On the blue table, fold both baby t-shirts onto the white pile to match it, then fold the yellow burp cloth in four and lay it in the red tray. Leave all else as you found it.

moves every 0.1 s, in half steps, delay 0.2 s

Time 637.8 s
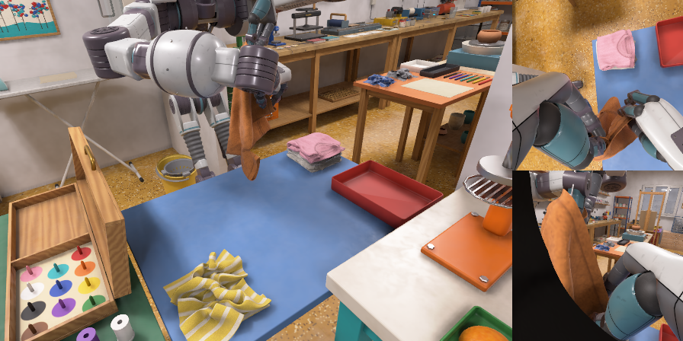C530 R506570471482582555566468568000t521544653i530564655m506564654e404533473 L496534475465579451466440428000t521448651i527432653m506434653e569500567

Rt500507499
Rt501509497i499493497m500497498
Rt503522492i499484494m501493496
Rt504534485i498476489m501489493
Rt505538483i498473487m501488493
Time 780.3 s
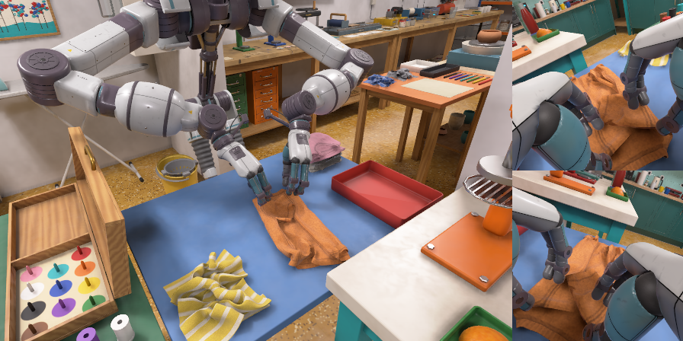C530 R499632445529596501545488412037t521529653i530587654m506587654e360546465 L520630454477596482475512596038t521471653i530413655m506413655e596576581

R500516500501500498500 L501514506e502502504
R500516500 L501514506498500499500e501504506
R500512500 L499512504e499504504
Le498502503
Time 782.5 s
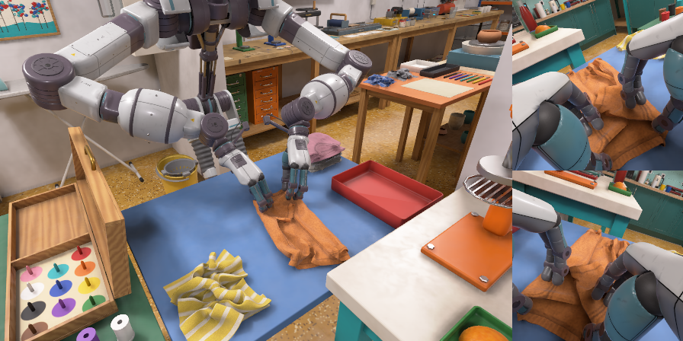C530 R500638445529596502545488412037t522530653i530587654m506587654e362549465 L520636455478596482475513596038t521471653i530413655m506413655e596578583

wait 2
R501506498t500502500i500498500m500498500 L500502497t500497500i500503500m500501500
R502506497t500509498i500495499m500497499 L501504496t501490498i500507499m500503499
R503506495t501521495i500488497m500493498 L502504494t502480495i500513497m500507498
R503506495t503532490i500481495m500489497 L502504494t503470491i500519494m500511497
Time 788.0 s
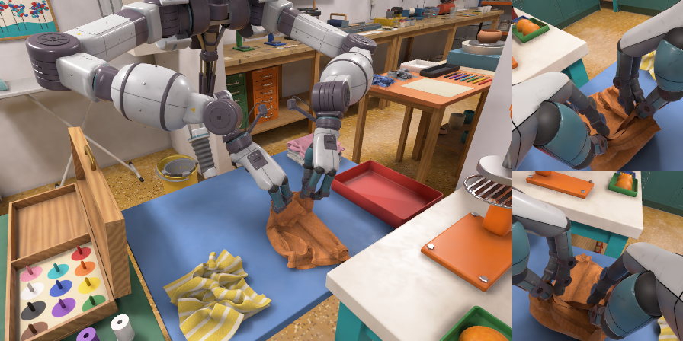C530 R511618417521595523550510414000t524554650i533571654m506568653e377534456 L530617427469595504482490598000t524446650i534431654m506435652e589558556

L500500500
R501502498 L501500498
R503502492 L504500491502500501500
R505500486502498501500 L507500483503502502500
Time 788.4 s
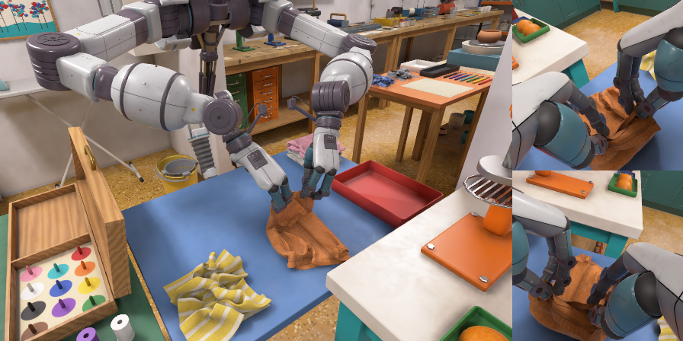C530 R511618417521595523550510414000t524554650i533571654m506568653e377534456 L530616427470595504482490598000t524446650i534431654m506435652e589558556

R507500480503498502500 L508500479504502501500
R507502476506498502500 L511502474504502501500
R507504473506498502500e522496493 L512504469506502502500
R508504471506498502500e526494491 L513504468506500502500
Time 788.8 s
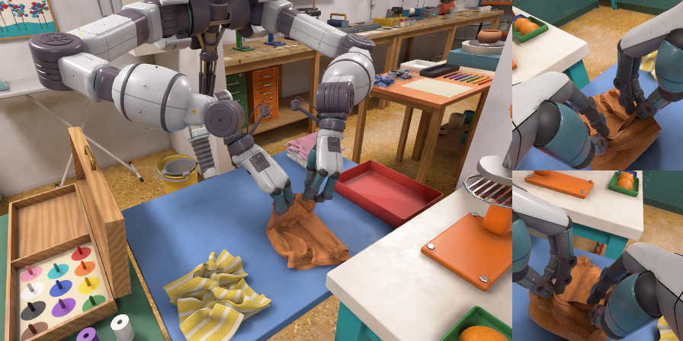C530 R512618414520595525551512415000t524554650i533571654m506568653e379534456 L531616423469595506483488598000t524446650i534431654m506435652e587557553

R511504471506498502500 L513504468506500502500
R512506469506496502500 L513508468506502502500
R512506469506496502500 L513508465506502502500
R510510468508498503500 L513514465508502503500
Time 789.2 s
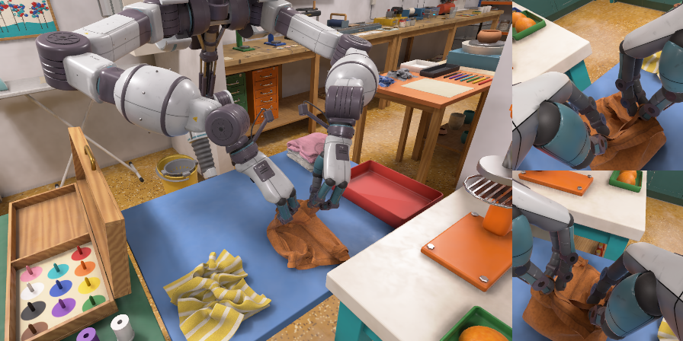C530 R514620408518594530552517416000t524554650i533571654m506568653e384534454 L534617416467594511484483597000t524446650i534431654m506435652e582556547

R512516469508498503500 L511520466508502503500
R511518471508498503500 L512522469506502502500
R508520474505498503500 L511522471506502502500
R508518479505498503500 L510522475506502502500
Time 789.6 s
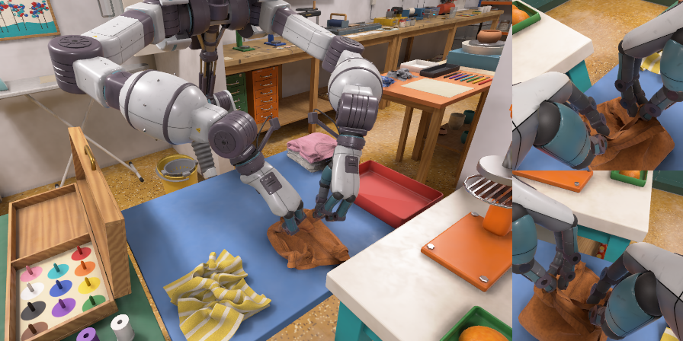C530 R516622402515592536554523419000t524554650i533571654m506568653e391536453 L537620409465592517487477596000t524446650i534431654m506435652e573556539

R508518481 L508522479
R506516485503500500500e524506497 L507520483503500500500
R504516488502500501500 L504518488503500500500
R503512492502500501500 L501514491
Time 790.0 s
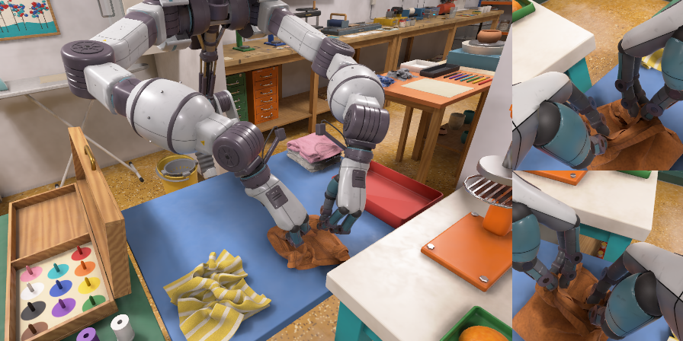C530 R518626398513591539554527420000t524554650i533571654m506568653e398539452 L539625404464591521488473596000t524446650i534431654m506435652e563556532

hold
R501502498 L501502498
hold
hold
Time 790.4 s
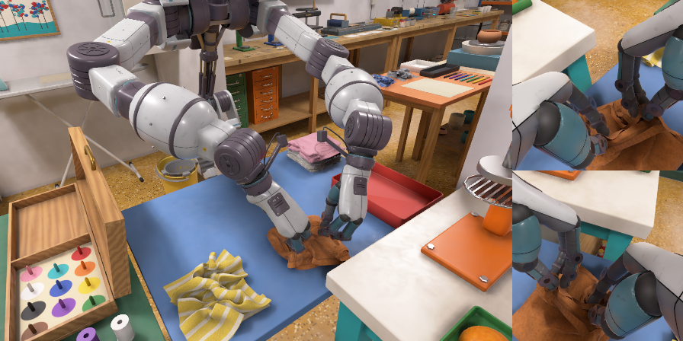C530 R518628396512590541554528421000t524554650i533571654m506568653e401540452 L539627403464590523488472595000t524446650i534431654m506435652e557556529

hold
R501498498497500498500t502525488i496479491 L499498494497500500500t502475488i495521491
R503498495492502497500t501515494i496485495m500495498 L499496492492498497500t500485494i495515495m501502500
R505496493491504496500t499499500i498496498m500501500 L499496492491498496500t498501500i496503498m500496501
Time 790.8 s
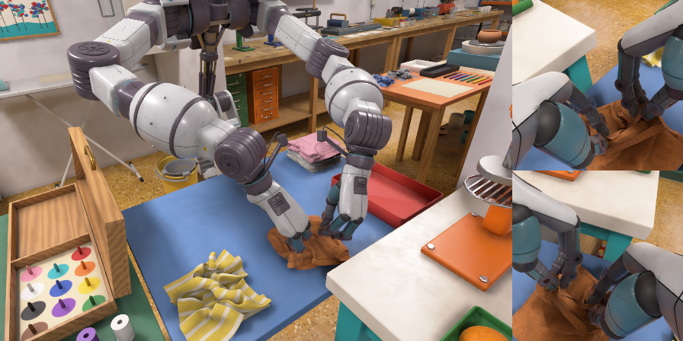C530 R518628396512591541554528421000t524554650i533571654m506568653e401540452 L539627403464591522488472595000t524446650i534431654m506435652e558556529

R503496495491504496500t499490503i500501500m500504501 L500496493490498498500t497509502i496498500m500494502
R502496497491504496500t500486503i500505500m500508501 L499496494490496498500t499513502i497493500m500490502e524500515
R502498497491502496500i500503501m500504501 L500496497490496498500t499511503i498495501m500494502
R503496500489502495500t500492500i500505500m500505500 L498494499490498498500t500508502i499494501m500495501
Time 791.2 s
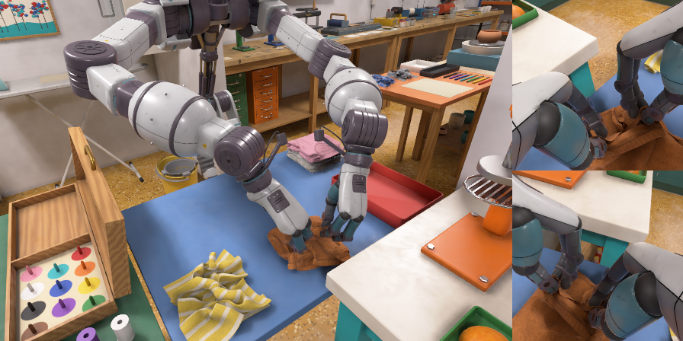C530 R519627395516593534553521418002t521548652i530571654m506571654e399539452 L539626401465593515486479597001t521452652i531430654m506430653e560557531

R500498503491504496500t500499500i500501500m500501500 L499496502490498498500t500502500i500498500m500499500
R498496503491504496500t500498500i500504500m500504500 L498494503490496498500t501503500i500496500m500496500
R497494505490504498500t500499500i500502500m500501500 L499494504489496495500t500499500i501500500m500500499
R498494506490504498500t500496500i500505500m500505500 L499494504491496496500t500503500i500497500m500497500
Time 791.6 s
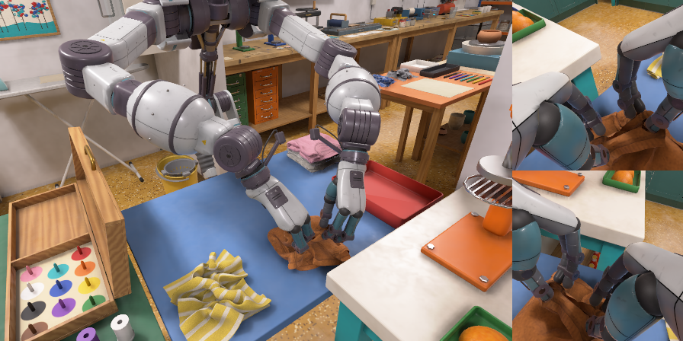C530 R520627395520594527552513415016t521539653i530576654m506576654e396539452 L539625400468594507484487598016t521461654i530424655m506424655e566558534

R498494506491502496500t500499500i500501500m500501500 L497492505490498498500t500501500i500499500m500499500
R497494505491502496500t500496500i500504500m500504500 L498494506490498498500t500505499i500495500m500496500
R498494506491504496500t500498500i500501500m500501500e483494503 L497496508491496496500t500501500i500499500m500499500
R497496508491504496500t500495500i500504500m500504500 L497496508491496496500t500503500i500497500m500497500
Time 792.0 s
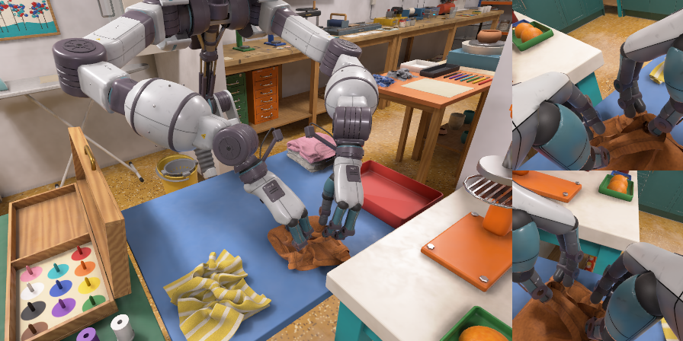C530 R520626395522595520550507414022t521537653i530580655m506580654e392538453 L539624401470595500481494598020t521462654i530422655m506422654e571558539

R497496508491502496500t500499500i500501500m500501500 L496496509490498498500t500501500i500499500
R496500509490502498500t500496500i500504500m500504500 L499498509490498498500t500505500i500495500m500495500
R496500509490504498500t500494500i500506500m500506500 L496498509490498498500t500507500i500493500m500493500
R495502511491504496500 L495500511491496496500e519502518
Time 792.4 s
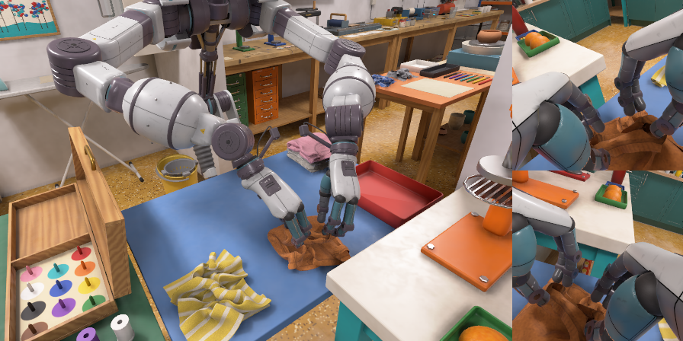C530 R519624397526596512548498412029t521533653i530583655m506583654e389538454 L538623402473596492479503598027t521465653i530419655m506418654e576559543

R494500513491504496500t500499500i500501500m501500500 L495500514491496496500t501500500i500501500m500501500
R494500515489502495500t500499500i500501500m500501500 L494498513491498496500t500501500i500499500m500499500
R494502515490502498500t500499500i500501500m500501500 L494500515490498498500t500502500i500498500m500498500
R494502515490504498500 L496500517490496498500i500497500m500497500
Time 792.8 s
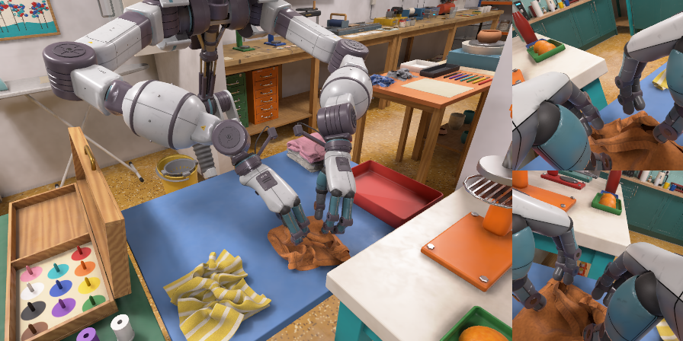C530 R518624399529596504545490412038t521529653i530587655m506587654e385540455 L537623404476596484476510597036t521470653i530414655m506414654e580560547

R497500515491504496500 L494500515492496497500t500501500i500499500m500499500
R495504514492502497500t500499500m500501500 L495504514492498497500t500501500i500499500m500499500
R496504509492502497500 L495506511494500498500
R497518508e495510504 L497516508
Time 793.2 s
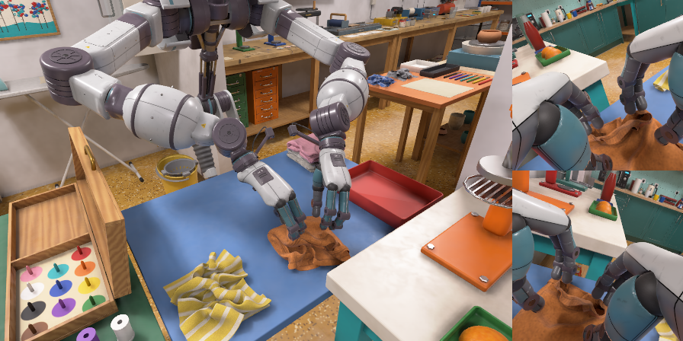C530 R517624402531595496543482412041t521528653i530589655m506589655e381544456 L536623407479595477474517595041t521473653i530411655m506411654e583564552

R498526506e502508501 L497524505498500499500
R499520502 L498520503
hold
R500500500
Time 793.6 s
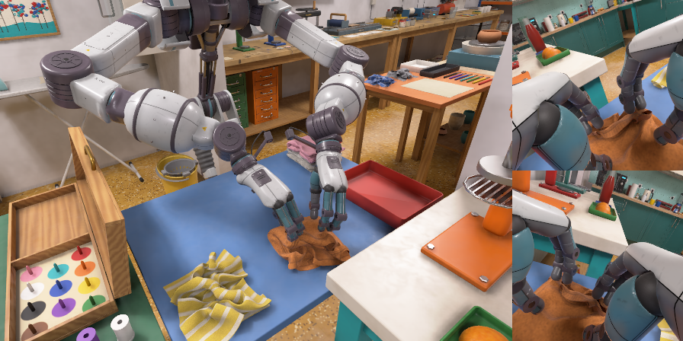C530 R517628404532595494542480412041t521527653i530589655m506589655e380546457 L535626409480595474474520595042t521473653i530411655m506410655e583567554

L502500501
hold
hold
hold
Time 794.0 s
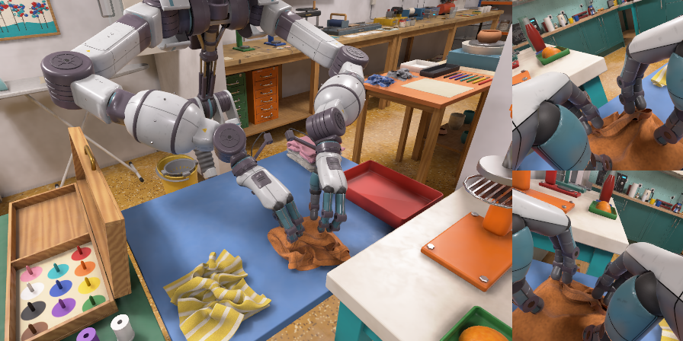C530 R516628404532595494542480412041t521527653i530589655m506589655e380546457 L535627409480595474474520594042t521473653i530411655m506410655e583568555

R503498492498500499500 L503500492500498500500
R504498483 L506498485497498500500
R508498479497502498500 L508498479496498499500e491496489
R509498477495502497500 L509500477496498499500
R510498475494502498500 L508498474494498498500
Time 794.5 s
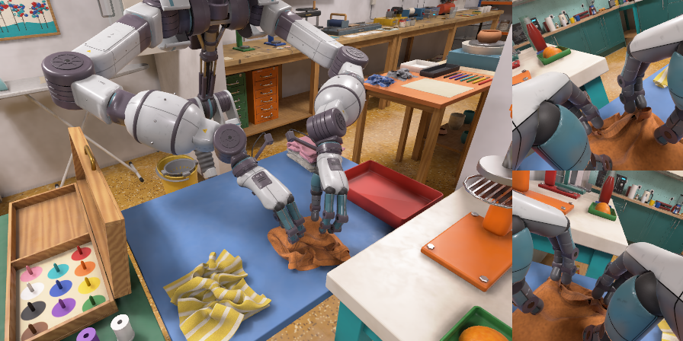C530 R517628402532594493542479412041t521527653i530589655m506589655e381547457 L536626407480594473474521594042t521473653i530411655m506410655e582568554

R508498474496502499500 L510502475
R510498473 L511500474
R511498471498500499500 L512498472498498499500
R511498471 L511500471
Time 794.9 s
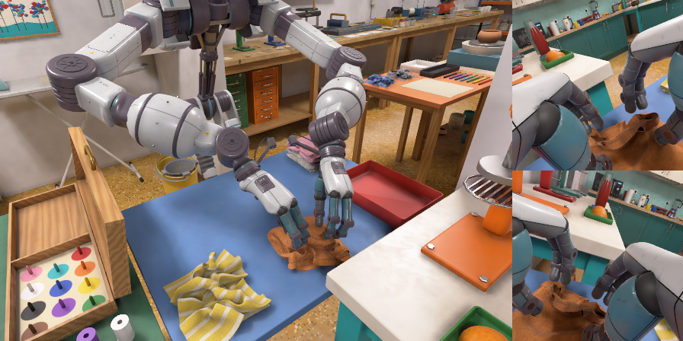C530 R519628397533594490541476412041t521527653i530589655m506589655e383548457 L538627402481594470473524593042t521473653i530411655m506410655e579568551

R511498471 L511502471
R512498469e523492492 L509500470
R512500469 L511500471500500500500e481484475
R512498469502500501500 L512498469
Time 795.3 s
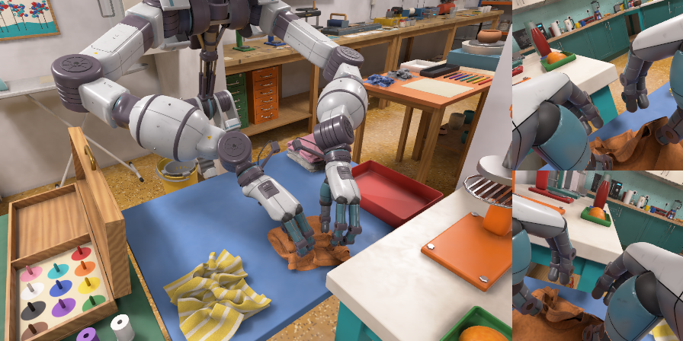C530 R521627390534593489541475412041t521527653i530589655m506589655e387548456 L541626396482594470472525593042t521473653i530411655m506410655e576566547

R514494470 L512492469502500501500
R507494476504500501500 L509496477503502502500
R500492483504498501500 L509490484504502501500
R498484489506498502500 L511482491506502502500
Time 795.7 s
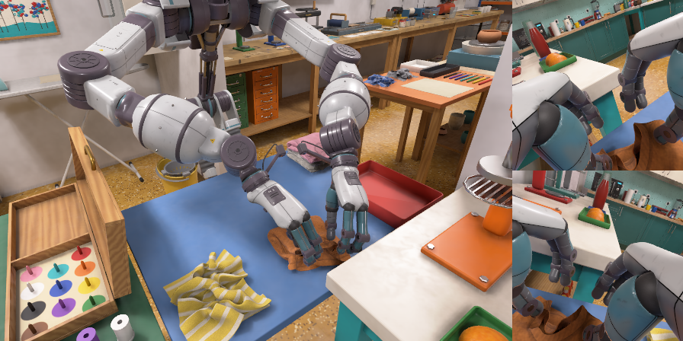C530 R524627384533594490541476412041t521527653i530589655m506589655e393546454 L543626389481594471472523593042t521473653i530411655m506410655e571563541

R496478492506498502500 L509476494506502502500
R496474492506498502500 L511472495506502502500
R495476494505498503500 L510474500506502502500
R498486496 L507482500503500502500
